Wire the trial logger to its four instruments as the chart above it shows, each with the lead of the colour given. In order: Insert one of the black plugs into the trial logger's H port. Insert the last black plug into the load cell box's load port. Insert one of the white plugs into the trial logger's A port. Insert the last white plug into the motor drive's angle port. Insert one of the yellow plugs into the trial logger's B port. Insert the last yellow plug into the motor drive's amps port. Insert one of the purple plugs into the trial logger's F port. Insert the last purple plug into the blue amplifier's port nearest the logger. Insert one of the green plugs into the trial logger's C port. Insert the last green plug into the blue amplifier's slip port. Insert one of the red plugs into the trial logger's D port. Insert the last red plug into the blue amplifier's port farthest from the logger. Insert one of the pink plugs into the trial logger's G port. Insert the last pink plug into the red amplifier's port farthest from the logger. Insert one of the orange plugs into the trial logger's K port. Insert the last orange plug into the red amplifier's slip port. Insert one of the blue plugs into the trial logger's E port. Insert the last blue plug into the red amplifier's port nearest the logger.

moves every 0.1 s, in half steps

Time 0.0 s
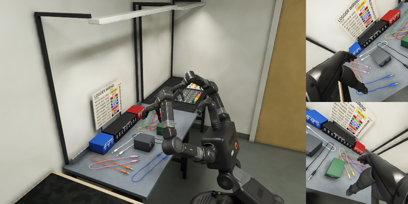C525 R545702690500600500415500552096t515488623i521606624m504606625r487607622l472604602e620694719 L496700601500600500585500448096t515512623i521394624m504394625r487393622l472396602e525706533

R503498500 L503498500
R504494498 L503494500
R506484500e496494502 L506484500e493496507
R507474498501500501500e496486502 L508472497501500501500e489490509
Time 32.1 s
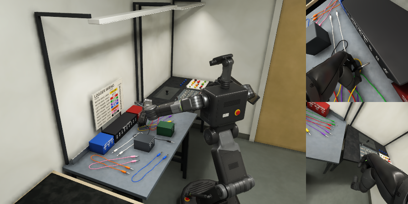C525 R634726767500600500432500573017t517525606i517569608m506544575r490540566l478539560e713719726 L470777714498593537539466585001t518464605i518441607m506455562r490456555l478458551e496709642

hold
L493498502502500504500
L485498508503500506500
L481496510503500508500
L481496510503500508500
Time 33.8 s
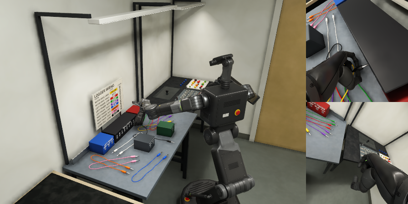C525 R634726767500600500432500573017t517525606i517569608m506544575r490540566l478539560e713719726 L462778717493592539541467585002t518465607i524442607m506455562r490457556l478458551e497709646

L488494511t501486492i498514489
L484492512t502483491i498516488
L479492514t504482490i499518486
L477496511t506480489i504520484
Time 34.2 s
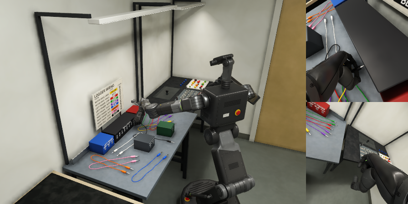C525 R634726767500600500432500573017t517525606i517569608m506544575r490540566l478539560e713719726 L460777719493592540541467585001t515464605i519441607m506455562r490457556l478458551e498709649

L475498510i505521483
L472496510t506480489
L470496513
L474498511
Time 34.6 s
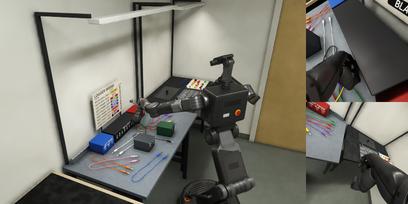C525 R634726766500600500432500573017t517525606i517569608m506544575r490540566l478539560e713719726 L456777720493592539541467585000t515463605i518441607m506455562r490457556l478458551e499709652

hold
Lt506479487i505520487
hold
hold
L496498499
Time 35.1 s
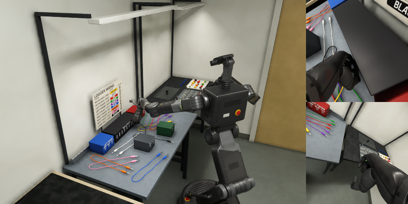C525 R634726766500600500432499573017t517525606i517569608m506544575r490540566l478539560e713719726 L456777721493592539541467585000t515463605i518441607m506455562r490457556l478458551e499709653

L503498494
L504498496
hold
L501498496
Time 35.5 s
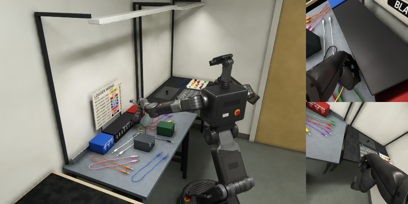C525 R634726767500600500432500573017t517525606i517569608m506544575r490540566l478539560e713719726 L456777720493592540541467585000t516463605i518441607m506455562r490457556l478458551e498709651

hold
Lt504483490i504517489r499499499
Lt502491495i502509495
Lt500499500i500501500r500501500
Lt500501500i500499500r501501501
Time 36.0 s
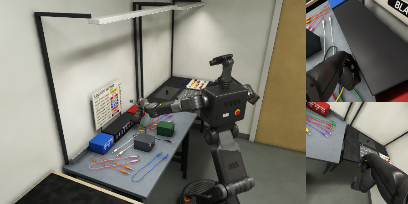C525 R634726767500600500432500573017t517525606i517569608m506544575r490540566l478539560e713719726 L456777720493592540541467585002t515465605i518441608m506455562r490457556l478458551e498709651

Lt500501500i499498500
Lt500502501i499498500
Lt500502500i500497500
Lt500506502i499495500m500501504r500502502l501502502
Lt502507502m500501506r500502506l500501502
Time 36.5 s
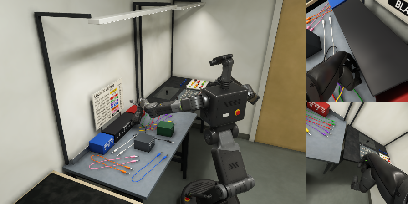C525 R634726767500600500432500573017t517525606i517569608m506544575r490540566l478539560e713719726 L456777720493592539541467585008t516469607i518436608m506456565r491459557l478459552e498709651

Lt502505500m500500507l500501504
Lt501501499m500500506l500501503
L503492500m500500506r499500502l501502505
L504486498t500499500r499500502l501501504
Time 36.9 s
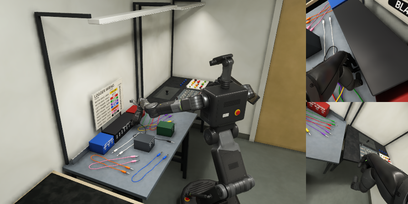C525 R634726767500600500432500573017t517525606i517569608m506544575r490540566l478539560e713719726 L456776720493592540541467585012t517472606i517434608m506456573r490460563l478461557e498709651

L506472497m500500502l501501504
L510458495m500500501r500500502
L512444492t500503500i500497500r500500502e484474482
L514434491
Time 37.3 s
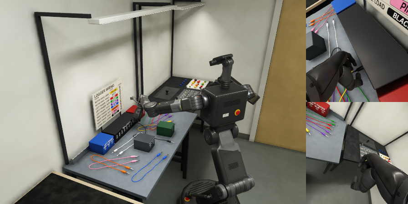C525 R634726767500600500432500573017t517525606i517569608m506544575r490540566l478539560e713719726 L458768719493591540541467585014t517473606i517433608m506456574r490460565l479461560e496706648

L515432492
L515438492
L511450494
L508466497
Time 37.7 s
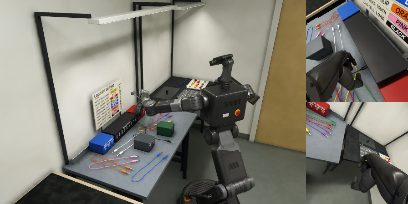C525 R634726767500600500432500573017t517525606i517569608m506544575r490540566l478539560e713719726 L461756718493592540541467585016t517475606i517431608m506456574r490460566l479461560e494701645

L506480497
L503490497
hold
hold
L507496498500508500500
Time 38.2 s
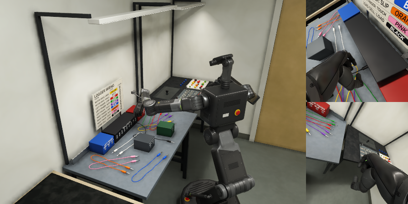C525 R634726767500600500432500573017t517525606i517569608m506544575r490540566l478539560e713719726 L461755718493592540541467585016t517475606i517431608m506456574r490460566l479461560e493701645

L515494498497518500500
L525490499494532500500
L535488500494544500500
L545486500492556500500
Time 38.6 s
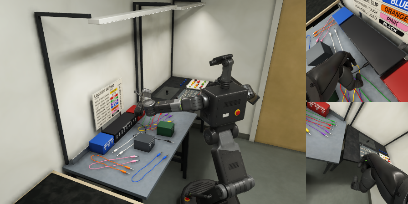C525 R634726767500600500432500573017t517525606i517569608m506544575r490540566l478539560e713719726 L466754718501593538558469575016t517475606i517431608m506456574r490460566l479461560e492700642

L552486499490564502500e490484475
L555484501490568502500
L554482500492570503500
L554484500492568506500
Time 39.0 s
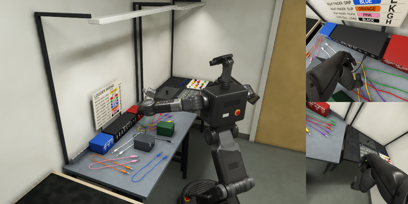C525 R634726767500600500432500573017t517525606i517569608m506544575r490540566l478539560e713719726 L477751718515595527587474543016t517475606i517431608m506456574r490460566l479461560e491697636

L555484501492568506500
L555484501493568507500
L554484503493568507500
L555484501495568509500
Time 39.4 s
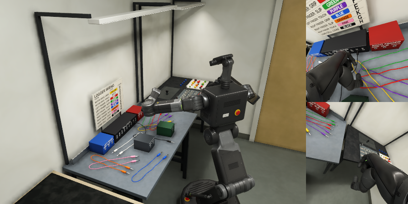C525 R634726767500600500432500573017t517525606i517569608m506544575r490540566l478539560e713719726 L488748718519597513598481498016t517475606i517431608m506456574r490460566l479461560e490696632

L555484501496568510500e495484482
L555484501496568510500
L555482501499568510500
L555484501499568510500
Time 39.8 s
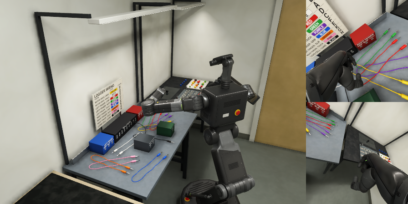C525 R634726767500600500432500573017t517525606i517569608m506544575r490540566l478539560e713719726 L499746718516599502587487452016t517475606i517431608m506456574r490460566l479461560e489693629

L554484503502566510500
L557484503502568510500
L557484503503568508500
L555484501505568510500
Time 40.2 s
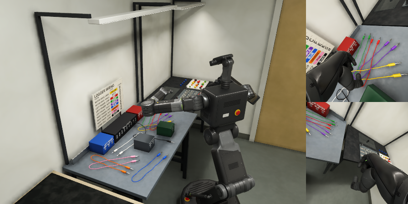C525 R634726767500600500432500573017t517525606i517569608m506544575r490540566l478539560e713719726 L509743718509600497561492421016t517475606i517431608m506456574r490460566l479461560e489692626

L555484501506566508500
L551486500506560508500e498488490
L543488501506550505500
L531490501504538504500
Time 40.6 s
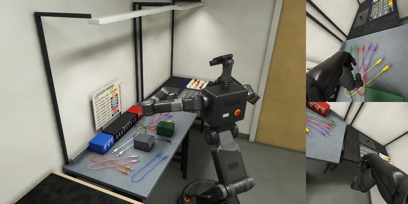C525 R634726767500600500432500573017t517525606i517569608m506544575r490540566l478539560e713719726 L519740719501600499521498402016t517475606i517431608m506456574r490460566l479461560e488691624

L521494500503526503500
L511494499
hold
hold
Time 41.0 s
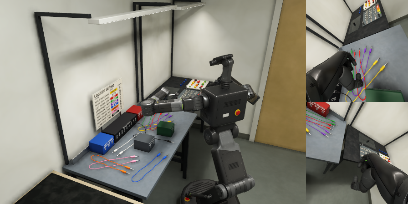C525 R634726767500600500432500573017t517525606i517569608m506544575r490540566l478539560e713719726 L523739719500600500505500400016t517475606i517431608m506456574r490460566l479461560e488691624

hold
B499502500
B495510500
B490520499
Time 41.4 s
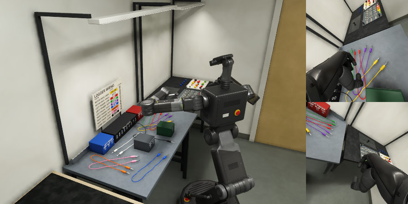C525 R633727765499600500432500573017t517525606i517569608m506544575r490540566l478539560e712719724 L522739718499600500506500400016t517475606i517431608m506456574r490460566l479461560e487691623

B485530498
B481539498
B477547498
B475553497
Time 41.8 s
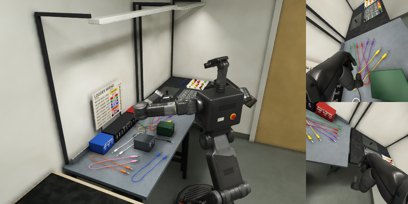C525 R620726749500600500432500574017t517525606i517569608m506544575r490540566l478539560e701719710 L508739702500600500505500400016t517475606i517431608m506456574r490460566l479461560e475690609

B473557497
B471559497
B471559497
B473557497
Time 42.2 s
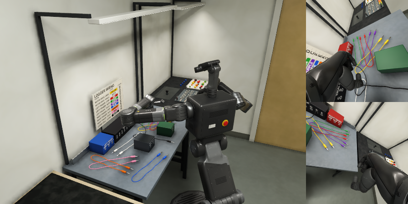C525 R604726731500600500433500574017t517525606i517569608m506544575r490540566l478539560e683719688 L492739685500600500504500400016t517475606i517431608m506456574r490460566l479461560e457691590

B475552498
B477547498
B481540498
B485531498
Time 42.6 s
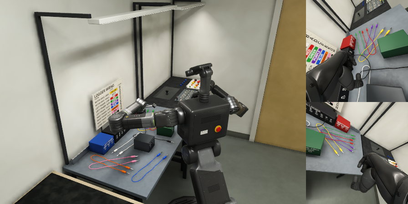C525 R588726711500600501433500575017t517525606i517569608m506544575r490540566l478539560e668719671 L476739666500600501504501400016t517475606i517431608m506456574r490460566l479461560e441691574

B490520499
B495510499
hold
hold
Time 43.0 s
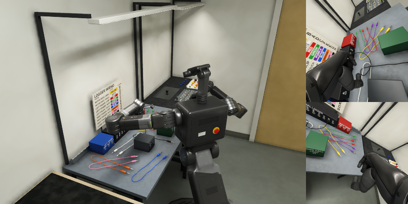C525 R586726709500600500434500575017t517525606i517569608m506544575r490540566l478539560e665719666 L474739664500600500503500400016t517475606i517431608m506456574r490460566l479461560e437691570

L500500503
hold
hold
hold
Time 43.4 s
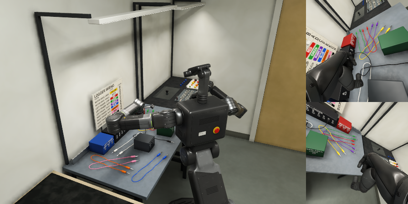C525 R586726709500600500434500575017t517525606i517569608m506544575r490540566l478539560e664719666 L474739664500600500503500400016t517475606i517431608m506456574r490460566l479461560e437691570

hold
hold
R494504492499494499500
R483508480496486499500
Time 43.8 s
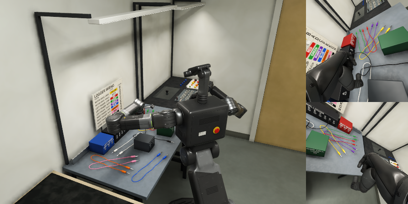C525 R585727708500600500432501573017t517525606i517569608m506544575r490540566l478539560e664719666 L474739664500600500503500400016t517475606i517431608m506456574r490460566l479461560e437691570

R466516464494472497500
R452522449493462496500
R437530432491452495500
R427536423490444493500
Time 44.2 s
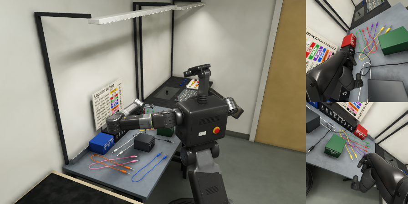C525 R575732696504600495414507550017t517525606i517569608m506544575r490540566l478539560e659722668 L474739664500600500503500400016t517475606i517431608m506456574r490460566l479461560e437691570

R421538418488438492500
R419536419488438495500
R416536417487438499500
R415536418487440499500
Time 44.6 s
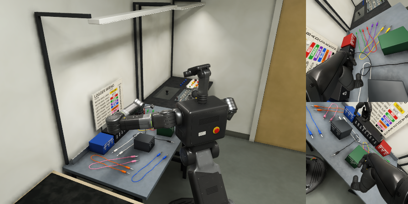C525 R558740680511599490401512508017t517525606i517569608m506544575r490540566l478539560e645727671 L473740664500600500503500400016t517475606i517431608m506456574r490460566l479461560e437691570

R415534418487440499500
R416534419486440498500
R416534419486440498500
R417536422487440496500
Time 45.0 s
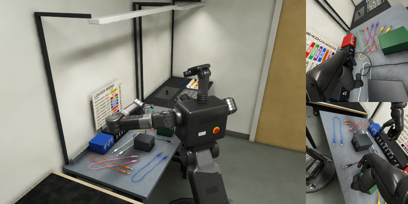C525 R540748663519597487407513465017t517525606i517569608m506544575r490540566l478539560e625730673 L473740664500600500503500400016t517475606i517431608m506456574r490460566l479461560e437691570

R422540435487440496500
R431550451490440496500e405486498
R444562476490440496500e413480497
R453572498493442496500
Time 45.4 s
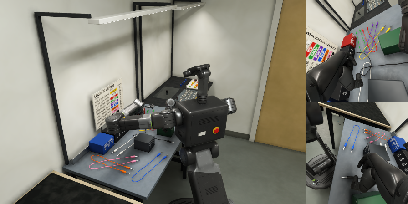C525 R528757655527596489428513432017t517525606i517569608m506544575r490540566l478539560e604728672 L473740664500600500503500400016t517475606i517431608m506456574r490460566l479461560e437691570

R465572515494448497500
R476566521496456499500
R485550519497466500500
R491532513499478501500e463482493
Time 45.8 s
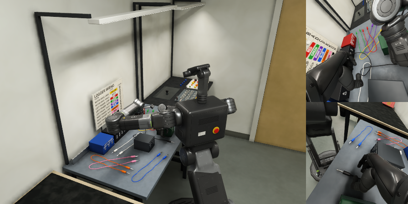C525 R522771659532595494453510412017t517525606i517569608m506544575r490540566l478539560e590725668 L473740664500600500503500400016t517475606i517431608m506456574r490460566l479461560e437691570

R498514509500488500500e480482501
hold
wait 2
R501498499
hold
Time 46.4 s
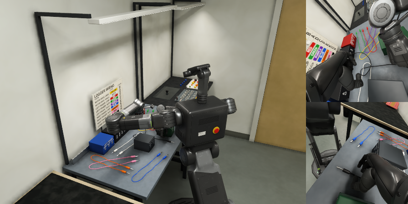C525 R521773660532594496458510410017t517525606i517569608m506544575r490540566l478539560e587723668 L473740664500600500503500400016t517475606i517431608m506456574r490460566l479461560e437691570

R508504497
R515510495500502500500e516504506
R526520492e530504511
R533526490500502500500e537510509
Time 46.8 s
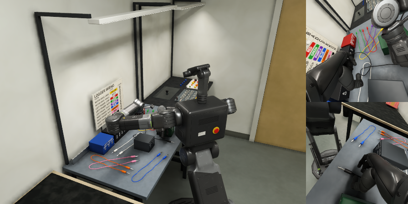C525 R524775659533594496457511410017t517525606i517569608m506544575r490540566l478539560e590724670 L473740664500600500503500400016t517475606i517431608m506456574r490460566l479461560e437691570

R535532488499502501500
R528534490
R518530495500502500500
R508526497t500503500i500497500
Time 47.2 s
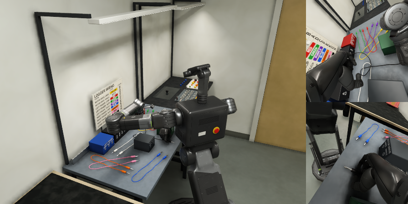C525 R529782657532595495456510411017t517525606i517569608m506544575r490540566l478539560e596728670 L473739664500600500503500400016t517475606i517431608m506456574r490460566l479461560e437691570

R504520498i500497499m500500499
R501514499t501508498i501492497m500500497r500500498l501500498
Rt500499500i500499500m500499500r500500501l501500500
Rt501504498i501495498m500500499r500500499l500500499
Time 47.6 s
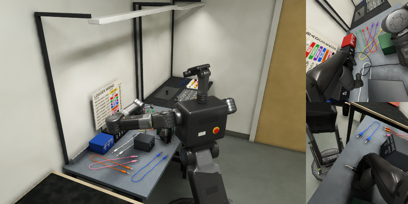C525 R529785657532594495456510411008t517530605i518563606m506543573r490540565l479539559e596729669 L473740664500600500503500400016t517475606i517431608m506456574r490460566l479461560e437691570

Rt500498501i499503502m500500502r500500501l500500501
Rt500502501i500497502
Rt500502501i500497501
Rt500504501i500496501
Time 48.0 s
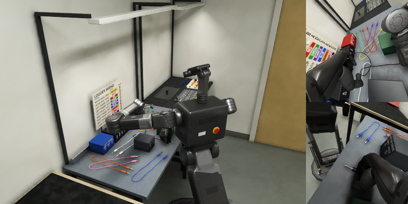C525 R529785657532595495456510411007t517530606i518562608m506543574r490540566l479539559e596729669 L473740664500600500503500400016t517475606i517431608m506456574r490460566l479461560e437691570

Rt500504500i501495500
Rt500504500i501495500
Rt500499500i500499500
Rt501507495i501493495m500500498r500500499l500500499
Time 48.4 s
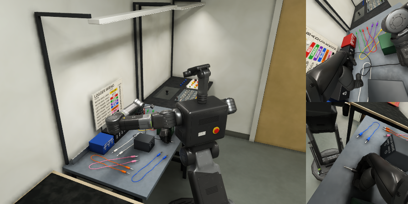C525 R529785657532595495456510411003t517533607i519558608m506543574r490540566l479539559e596729669 L473740664500600500503500400016t517475606i517431608m506456574r490460566l479461560e437691570

Rt502516490i503485490m500500497r500500497l500500497
Rt503522486i505480486m500500497l501500497
Rt502517491i504484490m500500497r500500497
Rt501514493i503486492m500500497r500500497l501501498
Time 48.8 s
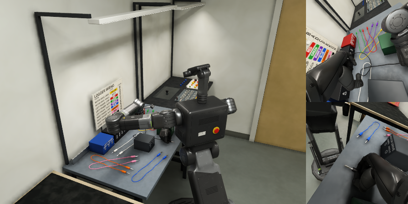C525 R529785657532594495456510411000t518535605i519557607m506543571r490540563l479539557e596729669 L473740664500600500503500400016t517475606i517431608m506456574r490460566l479461560e437691570

Rt500509496i502490495m500500497l501500498
Rm500500497r500500497l500500498
Rm500500497r500500497l500500498
hold
